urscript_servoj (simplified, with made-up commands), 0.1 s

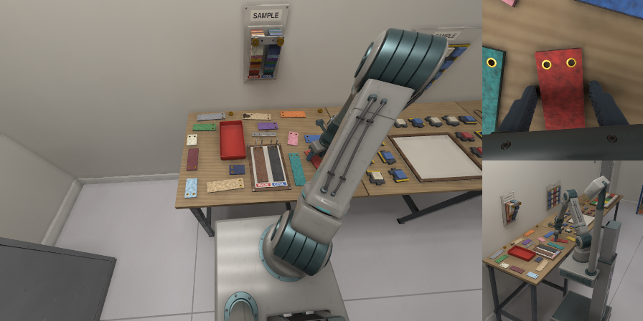R joints 33 35 -1 119 13 23 -62, 443 -243 15, 10 3 -99, 27 -96 0, 59. Torso joints 495. Base. Head -5 56. Camera -6 144 695, 56 -5 -83, -9 -100 0
servoj([0.5834, 0.6155, -0.0231, 2.0686, 0.2332, 0.4028, -1.0854])
rq_move(119)
set_torso([0.495])
set_base([0.000, 0.000, 0.0000])
set_head([-0.0864, 0.9777])

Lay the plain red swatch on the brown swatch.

rq_move(211)
set_base([0.000, 0.000, 0.0003])
